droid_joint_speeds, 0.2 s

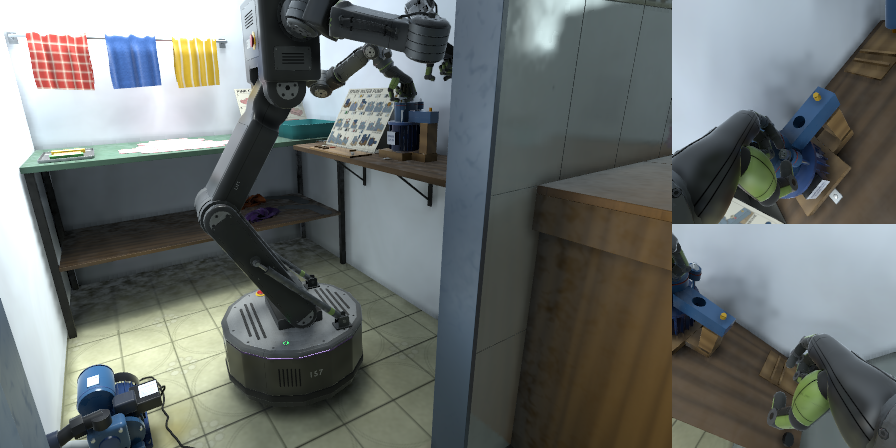R joints 63 50 -54 123 52 -89 52, 473 -184 1036, 0 0 -100, 99 13 0, 23, tips 17 21 106, 17 73 107, 6 44 74, -10 40 66, -21 39 60. L joints 53 27 -55 112 32 -93 50, 493 72 967, 0 0 -100, -98 18 0, 8, tips 17 -30 106, 18 -64 108, 7 -43 73, -10 -40 63, -22 -39 58. Torso joints 457. Base. Camera -329 -1296 1027, 35 88 -32, 93 -38 -3

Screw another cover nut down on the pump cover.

[0.00, 0.00, 0.00, 0.00, 0.00, 0.00, 0.00, 0.75, 0.000, 0.000, 0.000, 0.000, 0.000, 0.000, 0.000, 0.000, 0.000, 0.000, 0.000, 0.000, 0.000, 0.000, 0.000, 0.01, -0.55, -0.09, -0.19, -0.80, -1.16, 1.36, 0.98, 0.000, 0.000, 0.000, 0.000, 0.000, 0.000, 0.000, 0.000, 0.000, 0.000, 0.000, 0.000, 0.000, 0.000, 0.000, 0.000, 0.000, 0.000, 0.00]
